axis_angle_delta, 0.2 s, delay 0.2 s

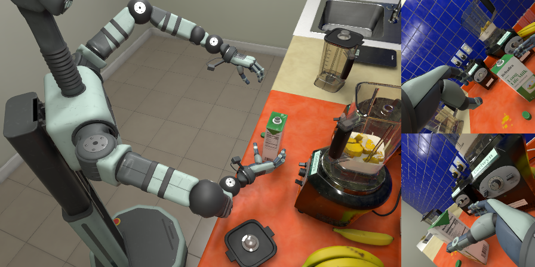R 596 -224 150, 64 77 9, 77 -63 -7, 81, tips 13 -10 103, 17 89 104, 3 90 105, -11 90 102. L 657 13 264, 30 -40 -87, -56 66 -50, 41, tips 13 -13 104, 20 -66 105, 5 -66 105, -8 -34 55. Camera 173 -771 955, 21 65 -73, 93 -37 -6

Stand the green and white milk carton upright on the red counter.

right position: -1.1 -1.0 0.8; rotation: -0.18 -0.53 0.83 0.1; thumb: 0.0 0.0 0.0; index: 0.0 0.0 0.1; middle: 0.0 0.1 0.0; ring: 0.0 0.0 0.0
left position: 0.0 0.0 0.0; gripper: 4.0; thumb: 0.0 0.0 0.0; index: 0.0 0.0 0.0; middle: 0.0 0.0 0.0; ring: 0.0 0.0 0.0
